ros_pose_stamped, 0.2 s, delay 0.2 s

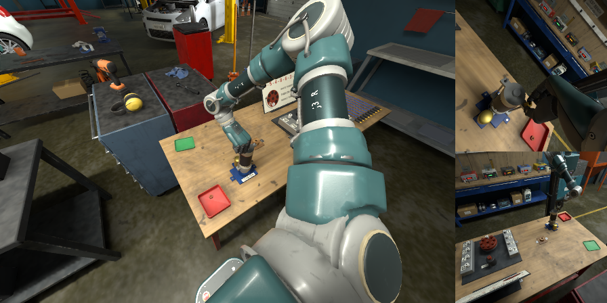R 409 -351 1059, -1 0 -100, -97 -22 1, 1, tips 15 34 124, 16 57 125, 7 44 72, -10 40 64, -21 40 57. Base. Head -38 50. Camera 115 -52 1550, 50 -39 -77, -62 -79 0
pose: {position: {x: 0.4095, y: -0.3506, z: 1.0592}, orientation: {x: 0.782, y: -0.623, z: -0.005, w: 0.001}}
gripper: {position: 0.0014}
thumb: {thumb_x: 0.0152, thumb_y: 0.0341, thumb_z: 0.1240}
index: {index_x: 0.0161, index_y: 0.0572, index_z: 0.1250}
middle: {middle_x: 0.0067, middle_y: 0.0438, middle_z: 0.0721}
ring: {ring_x: -0.0099, ring_y: 0.0402, ring_z: 0.0636}
little: {little_x: -0.0210, little_y: 0.0396, little_z: 0.0574}
base: {forward: 0.0000, left: 0.0000, turn_left: 0.000}
head: {pan: -0.664, tilt: 0.874}

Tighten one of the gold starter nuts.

pose: {position: {x: 0.4098, y: -0.3509, z: 1.0594}, orientation: {x: 0.525, y: -0.851, z: -0.005, w: 0.000}}
gripper: {position: 0.0000}
thumb: {thumb_x: 0.0168, thumb_y: 0.0466, thumb_z: 0.1201}
index: {index_x: 0.0180, index_y: 0.0462, index_z: 0.1210}
middle: {middle_x: 0.0067, middle_y: 0.0438, middle_z: 0.0676}
ring: {ring_x: -0.0099, ring_y: 0.0402, ring_z: 0.0594}
little: {little_x: -0.0210, little_y: 0.0396, little_z: 0.0547}
head: {pan: -0.661, tilt: 0.873}
